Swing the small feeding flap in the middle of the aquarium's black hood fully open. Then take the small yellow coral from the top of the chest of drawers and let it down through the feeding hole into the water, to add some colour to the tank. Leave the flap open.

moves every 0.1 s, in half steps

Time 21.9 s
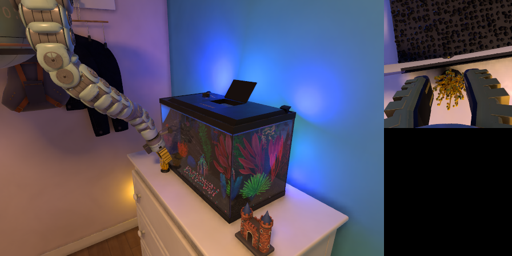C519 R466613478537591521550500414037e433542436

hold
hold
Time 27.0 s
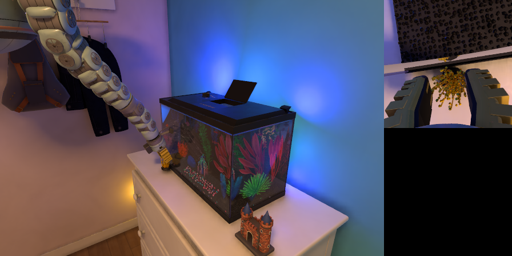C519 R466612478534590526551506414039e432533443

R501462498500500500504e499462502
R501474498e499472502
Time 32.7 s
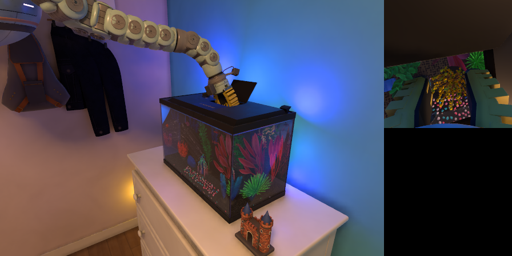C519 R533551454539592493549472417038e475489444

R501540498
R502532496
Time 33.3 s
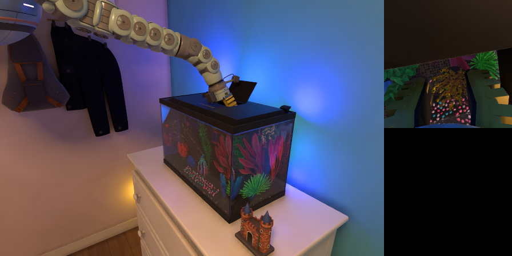C519 R533556454540591493549472417038e477491443

R500500500500500500514
hold
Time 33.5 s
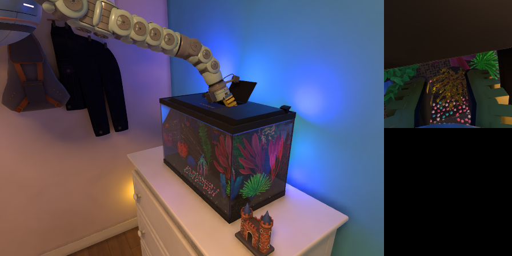C519 R533556454540591493549472417038e477491443

hold
hold
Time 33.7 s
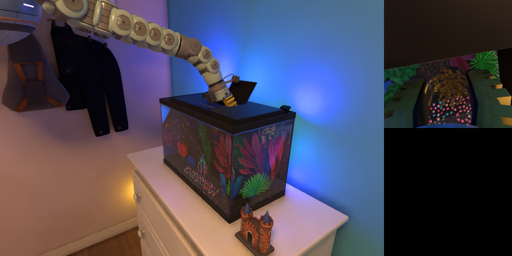C519 R533556454540591493549472417044e477491443

hold
hold
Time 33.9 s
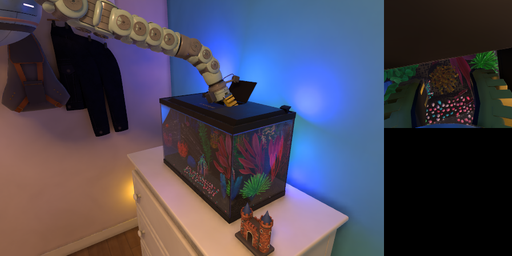C519 R533556454540591493549472417049e477491443

hold
hold
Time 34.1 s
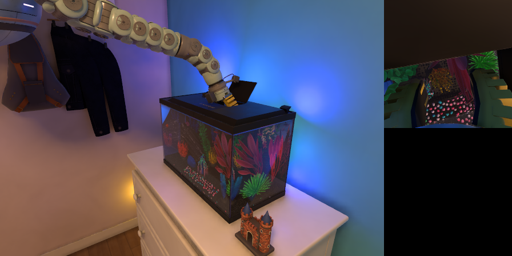C519 R533556454540591493549472417049e477491443

hold
hold
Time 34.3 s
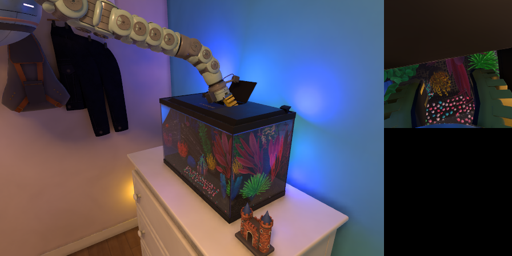C519 R533556454540591493549472417049e477491443

R500498500
R497482503
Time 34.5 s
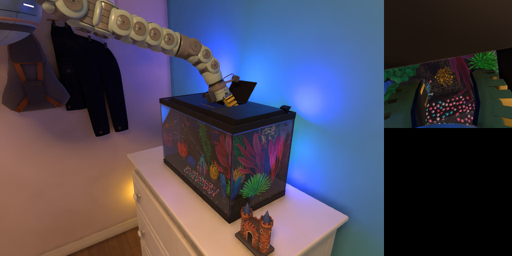C519 R533556453540592493549472417049e477491443

R492464508
R490448513
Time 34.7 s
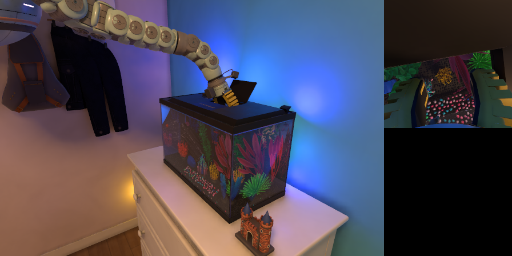C519 R532551454540591493549473417049e475490444

R486440513e475476513
R481432514e472476510
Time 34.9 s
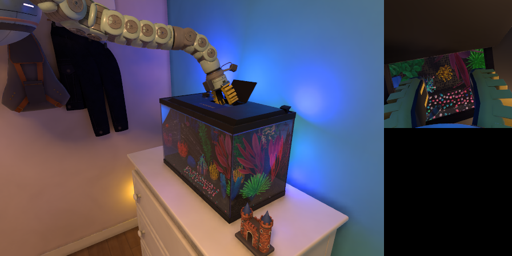C519 R531544456540591493549473417049e472488446

R473430508501500503500e469480495
R467442501503500503511e471488485
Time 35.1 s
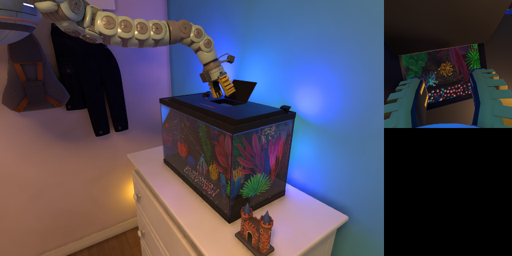C519 R527536457540592494549474417049e469485445

R469464495503500503500
R471482492503500503500
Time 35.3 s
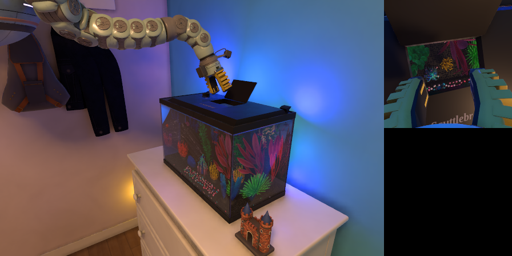C519 R524533456539592496549475417049e466485443

R478482490504500502500e487502468
R477482492504500502500e499512452
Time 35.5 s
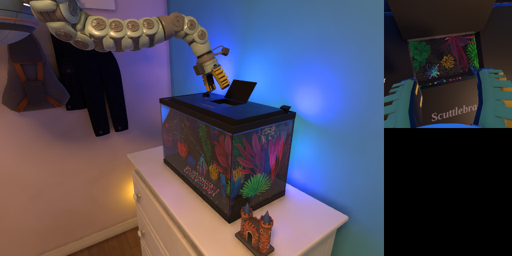C519 R522530455539592497549477416061e465485440

R474486491506500502500e508516440
R467492490505500504508e510514441
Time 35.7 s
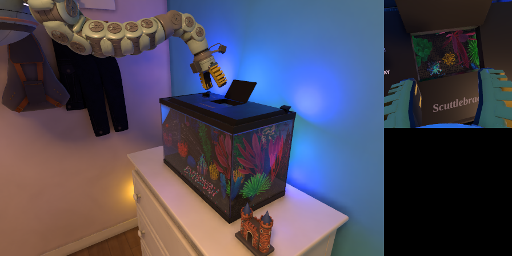C519 R520529455539592499550478416061e465487434

R462494486505500504500e510512437
R457496484507500505500e506506435
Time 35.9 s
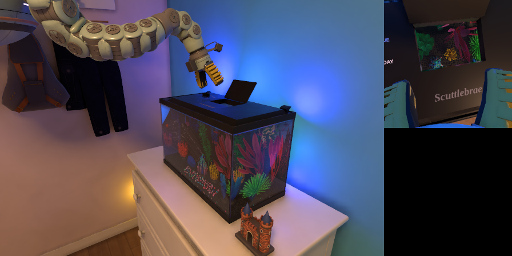C519 R515528453538592501550480416070e466488427

R454498480508500506500e504502436
R455496483508500506507e500500444
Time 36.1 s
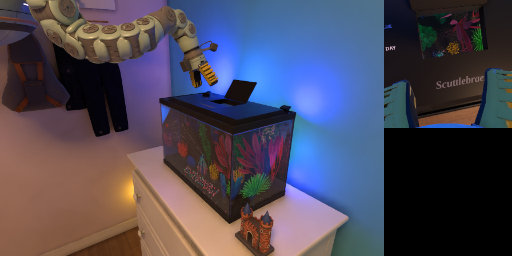C519 R510527451537593503551483416073e466488420

R444504478510502507500e496504439
R430510474512502507500e490508428
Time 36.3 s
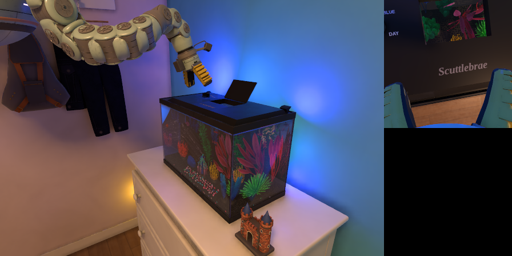C519 R505527450536593506551485415078e466488414

R421514470513500510506
R419516470515500511500
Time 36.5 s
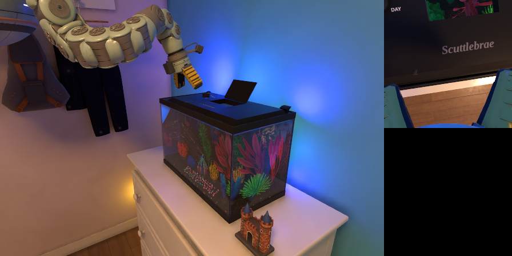C519 R494529446533594511552492415084e464489406

R427512473514502508504
R443508480512502507500
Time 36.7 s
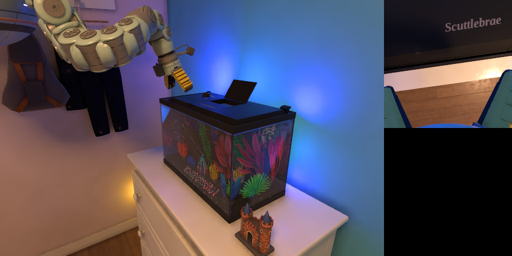C519 R487530444531594515551497414087e461491399

R466504488508502506500
R487502494
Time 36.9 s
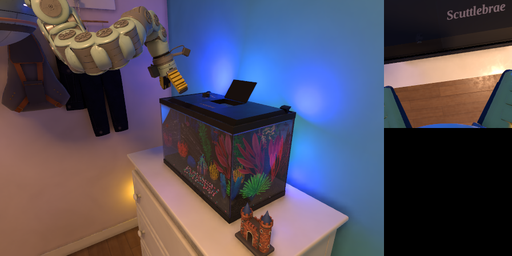C519 R484531443529594517551499414087e459492396

R498500499
R500498500502500501500
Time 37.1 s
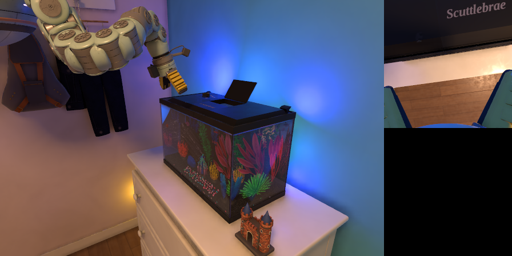C519 R484531443529594517551500414087e459492396

hold
hold
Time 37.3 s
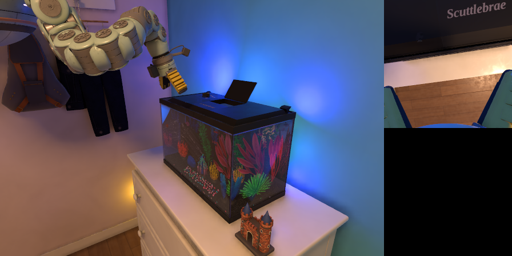C519 R484531443529594517551500414087e459492396

hold
hold
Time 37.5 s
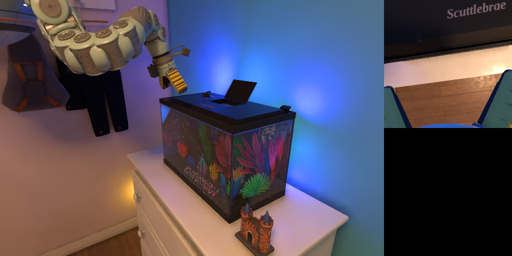C519 R484531443529594517551500414087e459492396

hold
hold
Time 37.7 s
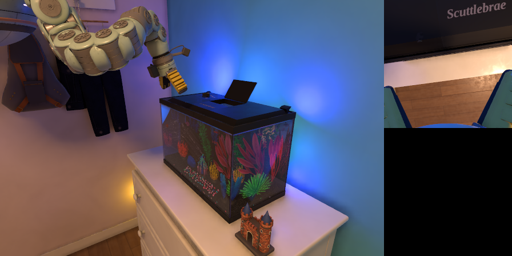C519 R484531443529594517551500414087e459492396

hold
hold
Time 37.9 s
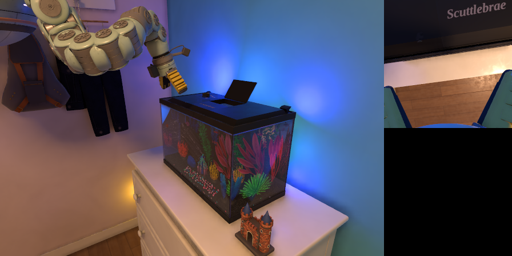C519 R484531443529594518551500414087e459492396

hold
hold
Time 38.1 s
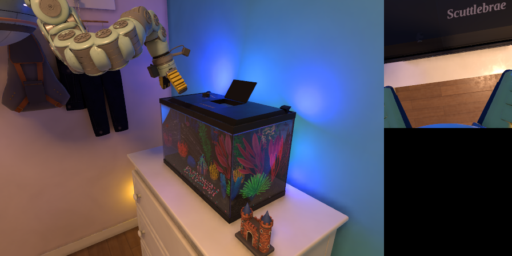C519 R484531443529594518551500414087e459492396

hold
hold
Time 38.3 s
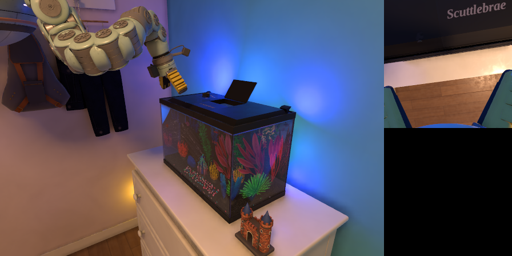C519 R484531443529594518551500414087e459492396

hold
hold
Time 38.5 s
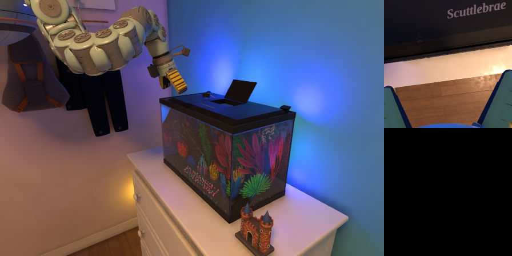C519 R484531443529594518551500414087e459492396

done
